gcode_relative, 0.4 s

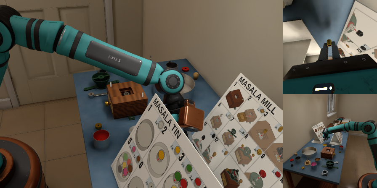R 780 -519 60, 5 -59 -80, 100 8 0, 13. Camera 364 -1056 747, 34 74 -58, 91 -41 1

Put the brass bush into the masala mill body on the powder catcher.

G91 G1 X-18.8 Y89.4 Z25.9 A-0.9 B0.0 C16.1 S0.0
